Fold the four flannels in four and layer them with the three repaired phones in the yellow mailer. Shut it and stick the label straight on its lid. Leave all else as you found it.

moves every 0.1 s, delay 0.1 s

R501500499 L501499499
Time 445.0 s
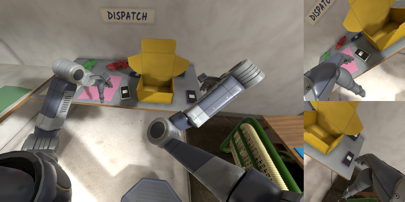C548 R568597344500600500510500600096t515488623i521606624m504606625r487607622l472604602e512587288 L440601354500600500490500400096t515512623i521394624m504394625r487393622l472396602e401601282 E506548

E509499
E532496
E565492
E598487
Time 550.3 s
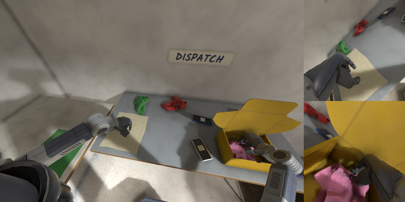C542 R637658330504596527515472595000t514534625i520548625m504550625r488547622l472549609e584631234 L466639334506600497461500408015t515474624i515431625m507456574r490460566l479461559e389597266 E510542

R497478490494500501500 L501495502497497490500
R497474488494500501500 L501495501496497491500
R497470486494500501500 L501495501497497492500e499500497
R496466486495500501500 L502496501497497491500
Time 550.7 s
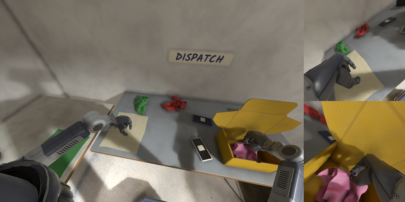C542 R636646324503598517516482597000t514534625i520548625m504550625r488547622l472549609e589629233 L468636335521597492466500406015t515474624i515431625m507456574r490460566l479461559e389598263 E510542

R495464486495500501500 L503497501497497491500
R495463487495500501500 L503497500497497491500
R494463488495500501500 L503496500497497491500
R491462490 L504495500497497491500
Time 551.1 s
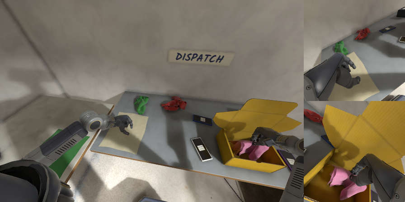C542 R634633319502599511516489598000t514534625i520548625m504550625r488547622l472549609e593626234 L469635335533594489470500405015t515474624i515431625m507456574r490460566l479461559e389600261 E510542

R486461492501499500500e514490502 L505495500497497491500
R480461494502499500500 L505495500497497491500
R476463495502500500500 L505495500498497491500
R472471497502500500500 L506495500498497490500
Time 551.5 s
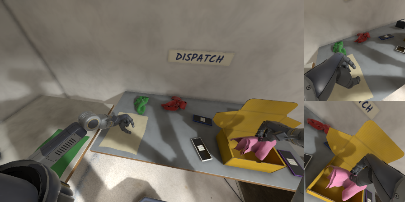C542 R627616316502599512516488598000t514534625i520548625m504550625r488547622l472549609e599622235 L472633336546588487474500403015t515474624i515431625m507456574r490460566l479461559e391603258 E510542

R470480497502500500500 L507495500498497490500
R469489498502499500500 L507495499498497492500
R467496499501498501500 L506496499498498493500
R463500499501497501500 L506496499498498493500
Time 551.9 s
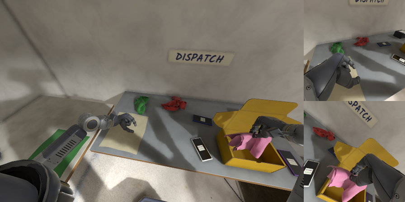C542 R614608315502599515515485598000t514534625i520548625m504550625r488547622l472549609e599622237 L476630336558580487478500402015t515474624i515431625m507456574r490460566l479461559e393607256 E510542

R460500500501497500500e490507501 L506496500499498493500
R457499501501497500500e491505502 L506496500499498493500
R456499501501498500500e490505505 L506497499499498493500
R455500502501498500500e490505507 L506498498499498492500
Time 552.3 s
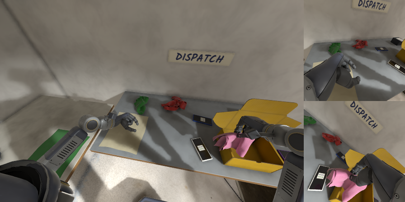C542 R596608316501599516511484598000t514534625i520548625m504550625r488547622l472549609e594625238 L479629337567573487481500402015t515474624i515431625m507456574r490460566l479461559e395610254 E510542

R455500502501497500500 L507497498498498492500
R457499503501497500500 L507497498498498493500
R458500503500497501500 L507497498499498494500e504505497
R459501503500497501500 L507497498500498494500e504505495
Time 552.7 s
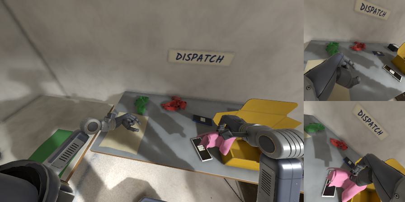C542 R574608317501599517507483598000t514534625i520548625m504550625r488547622l472549609e590627244 L482627336576564488485500401015t515474624i515431625m507456574r490460566l479461559e399614251 E510542

R460501504501497500500 L508497497500497494500
R461502504500497500500 L508497497499497494500
R462503503500497500500 L507497497499497495500
R465504503500498500500 L507498497499498495500
